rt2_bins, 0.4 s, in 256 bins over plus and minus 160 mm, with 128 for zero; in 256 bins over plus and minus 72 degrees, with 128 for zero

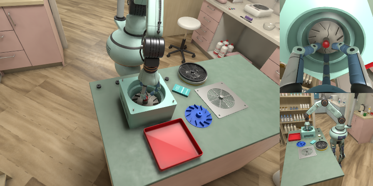R -154 -539 970, 0 0 -100, 25 -97 0, 35, tips 0 -26 147, 22 13 147, -22 13 147. Base. Camera -414 -1019 1560, 29 61 -74, 93 -35 7

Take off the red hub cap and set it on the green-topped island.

0 127 128 112 128 128 128 192 128 128 128 128 128 128 128 128 128 128 128 128
